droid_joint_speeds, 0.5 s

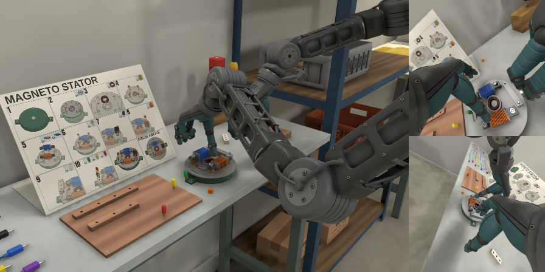R joints 84 24 -102 82 96 -38 -16, 567 25 96, 0 0 -100, 35 94 0, 86, tips 15 -4 125, 24 98 125, 6 97 125, -10 40 66. L joints 33 17 -29 87 14 -76 26, 646 158 74, 0 0 -100, -100 4 0, 96, tips 14 13 122, 25 -105 125, 6 -105 126, -10 -40 66. Torso joints 406. Base. Camera 19 872 529, 59 -70 -41, -76 -65 1

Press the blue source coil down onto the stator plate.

[-0.05, -0.08, 0.05, -0.14, 0.08, -0.05, -0.16, 0.10, 0.000, 0.000, 0.000, 0.000, 0.000, 0.000, 0.000, 0.000, 0.000, 0.000, 0.000, 0.000, 0.00, -0.01, 0.00, 0.00, 0.00, 0.00, 0.00, 0.27, 0.002, -0.033, 0.003, -0.002, 0.039, 0.003, 0.000, 0.040, -0.001, 0.000, 0.000, 0.000, 0.000, 0.000, 0.000, 0.000]
